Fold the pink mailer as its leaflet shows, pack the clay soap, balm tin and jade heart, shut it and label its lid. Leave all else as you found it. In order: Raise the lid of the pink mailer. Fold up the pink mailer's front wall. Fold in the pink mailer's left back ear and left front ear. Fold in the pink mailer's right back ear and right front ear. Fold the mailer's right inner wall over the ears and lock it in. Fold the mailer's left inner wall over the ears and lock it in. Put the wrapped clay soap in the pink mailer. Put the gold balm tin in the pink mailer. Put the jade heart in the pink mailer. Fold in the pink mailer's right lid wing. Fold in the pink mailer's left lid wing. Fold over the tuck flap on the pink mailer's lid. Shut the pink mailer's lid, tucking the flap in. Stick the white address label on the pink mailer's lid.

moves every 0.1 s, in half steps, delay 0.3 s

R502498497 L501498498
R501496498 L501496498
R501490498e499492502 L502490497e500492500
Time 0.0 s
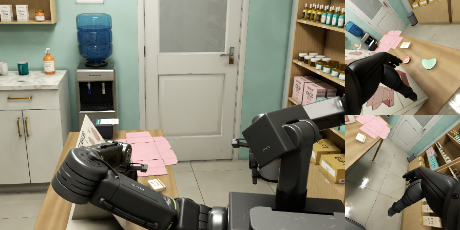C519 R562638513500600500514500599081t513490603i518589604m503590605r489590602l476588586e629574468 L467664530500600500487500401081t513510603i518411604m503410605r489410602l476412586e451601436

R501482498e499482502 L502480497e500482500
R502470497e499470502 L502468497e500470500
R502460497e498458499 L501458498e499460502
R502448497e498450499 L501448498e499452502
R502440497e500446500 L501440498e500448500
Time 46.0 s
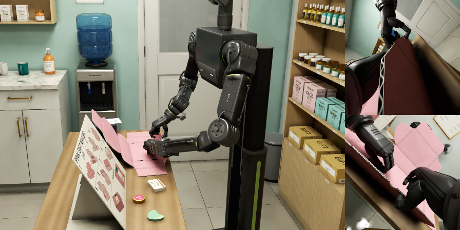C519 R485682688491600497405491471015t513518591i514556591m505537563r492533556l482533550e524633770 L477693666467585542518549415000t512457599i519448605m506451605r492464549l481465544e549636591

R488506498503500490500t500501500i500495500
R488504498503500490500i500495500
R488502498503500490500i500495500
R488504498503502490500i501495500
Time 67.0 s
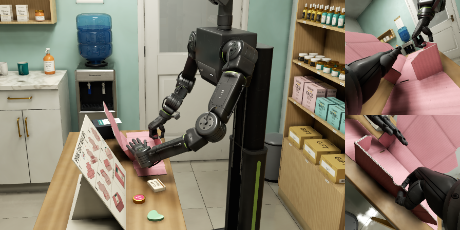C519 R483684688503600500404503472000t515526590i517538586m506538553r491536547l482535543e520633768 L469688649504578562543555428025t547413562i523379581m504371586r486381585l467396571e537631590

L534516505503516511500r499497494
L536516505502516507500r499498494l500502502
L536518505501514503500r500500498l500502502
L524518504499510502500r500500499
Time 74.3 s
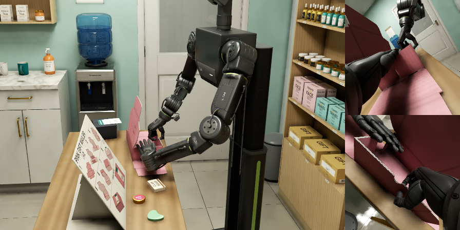C519 R482685688503600501404503472010t515519591i516547589m506538554r491536548l482534543e521633768 L478692653500578562525560424023t537411562i523379581m504371586r485378582l467397572e541634592

R500490500t500483510i499520513r501498505 Lt507507507
R500470500t500487505i500518508r500499506
R501446503500498500500t500492501r500500505l500500501 Lt508507506
R501430509501486496500t500496499r500501502 Lt510507506
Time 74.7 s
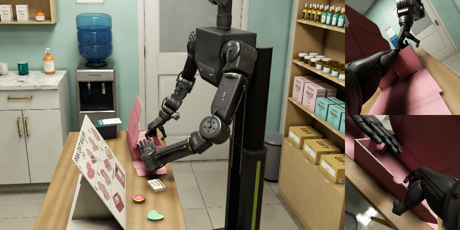C519 R482684688503600501404503472046t513499603i512578601m506537562r492533553l482533549e520633768 L478692653500578562525560424022t537410563i523379581m504371586r485378582l467397571e541634592

R505430516504474493500r500501499 Lt511507505
R505440523507464492500 Lt512507505
R508452526508458490500 Lt513508505
R508460528508454490500
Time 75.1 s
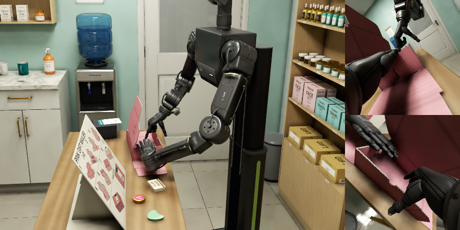C519 R483676689504600501405504468059t513490603i512589604m506537562r492533558l482533550e518631771 L478692653500578562525560424023t536410563i523379581m504371586r485378582l467397571e541634592

R510466528508454488500 Ll497505505
R508468528506452489500 Lt512507505
R504472527505452491500
R500476521500452494500
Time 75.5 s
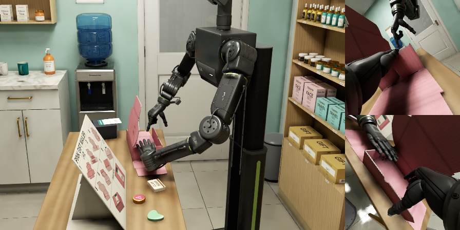C519 R484667694508599508417511445060t513490603i512589604m506537562r492534556l482533550e511622778 L477692653500578562525560424023t538411563i523379581m504371586r485378582l467397571e541634592

R497482516497454497500
R492488510494454500500
R487492506489454503500
R484496503486454506500
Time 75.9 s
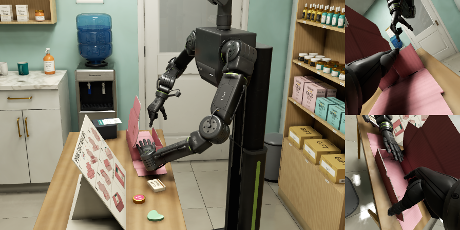C519 R485663698509599512433515427060t513490603i512589604m506537562r492534556l482533550e506612785 L477692653500578562525560424023t540411563i523379581m504371586r485378582l467397571e541634592

R483500501483456507500 Ll496505505
R480504498480456508500
R478506495480458508500
R477506495478458510500 Ll497506506
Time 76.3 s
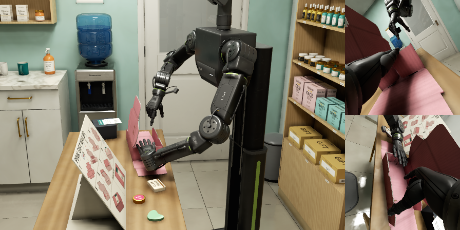C519 R483662698504600507458508410060t513489603i512589604m506537562r492534556l482533550e504603789 L477692653500578562525560424023t540411563i523379581m504371586r485378582l467397571e541634592

R475506494478458510500 Lt509507505
R466506493480460510500
R458506493480462510500 Lt510506505
R449504490485472508500 Lt510506505l497506506
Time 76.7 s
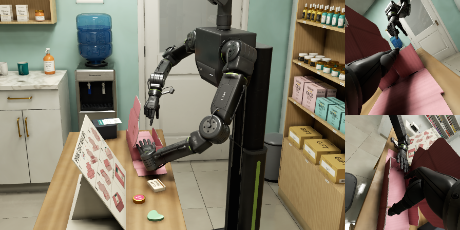C519 R479663698500600497478497403060t513489603i512589604m506537562r492534556l482533550e503599790 L477692653500578562525560424023t540411562i523379581m504371586r485378582l466396571e541634592

R443500488490482505500
R440500485 Lt510508506
R438500484 L508526501499500497500l498506507
R437500486
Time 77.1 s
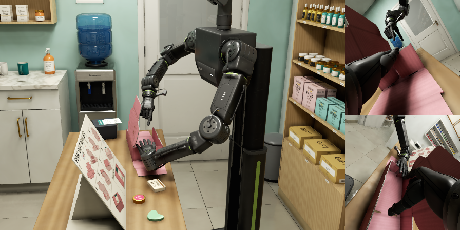C519 R472664696496599486498486401060t513489603i512589604m506537562r492534556l482533550e499599788 L478692653500578562525560424022t540410561i523379581m504371586r485378582l466397571e541634592

R437498486 Lt511508506
R437498486 Lt509507506l498507507
R437500486 L510528501l498507508
R437500486l500500501 L510526501t507507506l498508508
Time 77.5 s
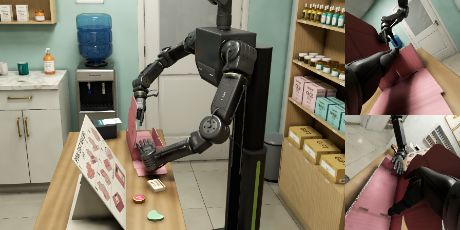C519 R461664694496599485500485401060t513489603i512589604m506537562r492534556l482533550e495602784 L477691653500578562524561424024t542411562i523379581m504371586r485378582l466395570e541634592

R440500485e472512470 Lt506506506
R455498490l500500501
hold
Lt505505505
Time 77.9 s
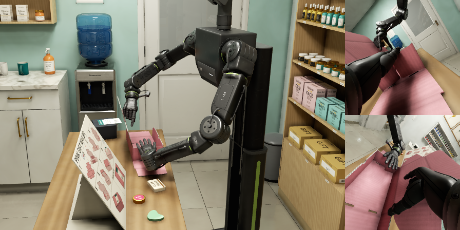C519 R452664692496599485500485401060t513489603i512589604m506537562r492534556l482533550e491606779 L478691653499578562525561424024t542412562i523379581m504371586r485378582l466397572e541634592

Lt504504505
Lt503504504l500507507
hold
Lt506505504l501507507
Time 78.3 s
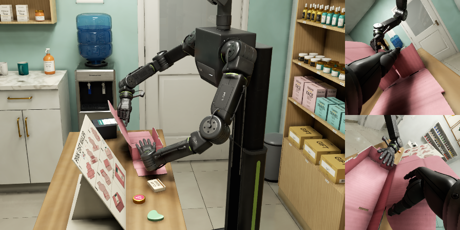C519 R448663691496599485500485401060t513489603i512589604m506537562r492534556l482533550e490606778 L477691653500578562525561424024t543412563i523379581m504371586r485378582l465397571e541634592

hold
R506502506500504500500 Ll501507508
R536506533499514497500 Lt507505504l501507508
R566510563497526495500 Ll501507508
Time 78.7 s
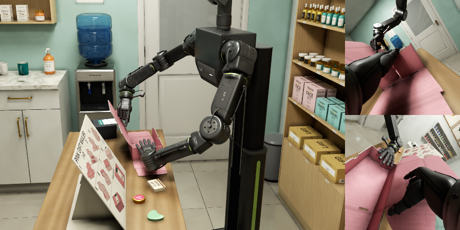C519 R448663691496599485500485401060t513489603i512589604m506537562r492534556l482533550e490606778 L477692653499578562525561424023t540411563i523379581m504371586r485378582l465397572e541634592

R587512587496536494500 Ll500507507
R589516594494540494500 Ll499507507
R563524592492542493500 Lt507505504l498507507
R531534586492544493500 Lt507505504
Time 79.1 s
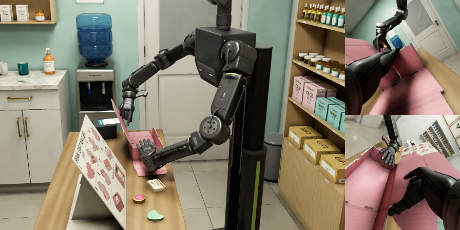C519 R454664697495599485491484402060t513489603i512589604m506537562r492534556l482533550e497600786 L478691653499578563524561424023t540411562i523379581m504371586r485378582l468397572e542634592

R501542580491546495500 L508526502l497507506
R486546575491546495500 Lt506504504l497508507
R478546567490542497500e524500510 Le498506512
R478542560492538498500e541524509 Ll496505504
